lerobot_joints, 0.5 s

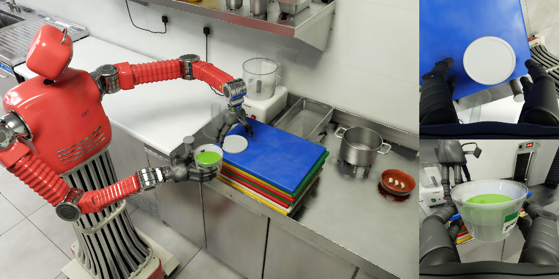R joints 30 -9 -36 89 48 -39 58, 557 236 215, 46 89 -9, 89 -46 0, 97, tips 18 -56 147, 18 57 147, -18 54 147, -18 -52 147. L joints 86 60 -77 83 -94 97 -95, 539 441 196, 0 0 -100, -45 -89 0, 126, tips 19 72 147, 18 -72 147, -18 -72 146, -18 72 147. Torso joints 518. Camera 1183 -477 1117, -50 59 -64, 78 62 -4
{"right_j1.pos": 29.9, "right_j2.pos": -9.5, "right_j3.pos": -35.6, "right_j4.pos": 89.0, "right_j5.pos": 47.5, "right_j6.pos": -38.7, "right_j7.pos": 57.5, "right_grip.pos": 77, "right_thumb_x.pos": 18.3, "right_thumb_y.pos": -55.5, "right_thumb_z.pos": 147.4, "right_index_x.pos": 18.4, "right_index_y.pos": 57.3, "right_index_z.pos": 146.9, "right_middle_x.pos": -18.4, "right_middle_y.pos": 53.9, "right_middle_z.pos": 146.9, "right_ring_x.pos": -18.4, "right_ring_y.pos": -51.9, "right_ring_z.pos": 147.0, "left_j1.pos": 85.8, "left_j2.pos": 60.5, "left_j3.pos": -77.4, "left_j4.pos": 83.3, "left_j5.pos": -93.7, "left_j6.pos": 97.4, "left_j7.pos": -94.6, "left_grip.pos": 100, "left_thumb_x.pos": 18.7, "left_thumb_y.pos": 71.9, "left_thumb_z.pos": 146.6, "left_index_x.pos": 18.4, "left_index_y.pos": -71.7, "left_index_z.pos": 146.7, "left_middle_x.pos": -18.4, "left_middle_y.pos": -71.8, "left_middle_z.pos": 146.2, "left_ring_x.pos": -18.4, "left_ring_y.pos": 72.0, "left_ring_z.pos": 146.6, "t1.pos": 518.1}

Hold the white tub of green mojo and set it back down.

{"right_j1.pos": 29.9, "right_j2.pos": -9.5, "right_j3.pos": -35.6, "right_j4.pos": 89.1, "right_j5.pos": 47.5, "right_j6.pos": -38.7, "right_j7.pos": 57.5, "right_grip.pos": 65, "right_thumb_x.pos": 18.4, "right_thumb_y.pos": -31.4, "right_thumb_z.pos": 146.6, "right_index_x.pos": 18.4, "right_index_y.pos": 14.4, "right_index_z.pos": 142.7, "right_middle_x.pos": -18.4, "right_middle_y.pos": 13.2, "right_middle_z.pos": 141.7, "right_ring_x.pos": -18.4, "right_ring_y.pos": -12.6, "right_ring_z.pos": 141.5, "left_j1.pos": 83.9, "left_j2.pos": 60.6, "left_j3.pos": -77.9, "left_j4.pos": 83.3, "left_j5.pos": -94.4, "left_j6.pos": 95.0, "left_j7.pos": -94.8, "left_grip.pos": 100, "left_thumb_x.pos": 18.7, "left_thumb_y.pos": 71.5, "left_thumb_z.pos": 146.7, "left_index_x.pos": 18.4, "left_index_y.pos": -71.1, "left_index_z.pos": 146.9, "left_middle_x.pos": -18.4, "left_middle_y.pos": -71.2, "left_middle_z.pos": 146.3, "left_ring_x.pos": -18.4, "left_ring_y.pos": 71.9, "left_ring_z.pos": 146.8, "t1.pos": 518.2}
